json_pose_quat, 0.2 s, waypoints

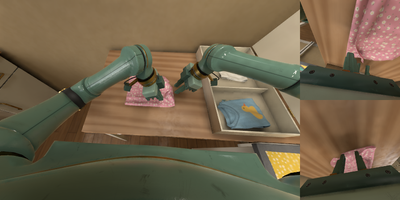R 451 -117 37, -1 42 -91, -100 0 1, 30. L 378 -31 64, -9 -42 -90, 100 -2 -9, 0. Base. Head 3 64. Camera 168 3 459, 44 3 -90, 6 -100 0
{"right": {"position": [0.451, -0.117, 0.037], "rotation": [0.149, -0.689, 0.692, 0.155], "gripper": 0.030}, "left": {"position": [0.378, -0.031, 0.064], "rotation": [0.120, 0.689, 0.691, -0.183], "gripper": 0.000}, "base": [0.000, 0.000, 0.000], "head": [0.057, 1.109]}

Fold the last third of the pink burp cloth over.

{"right": {"position": [0.435, -0.097, 0.043], "rotation": [0.124, -0.689, 0.691, 0.178]}, "left": {"position": [0.379, -0.031, 0.065], "rotation": [0.118, 0.690, 0.691, -0.183]}}
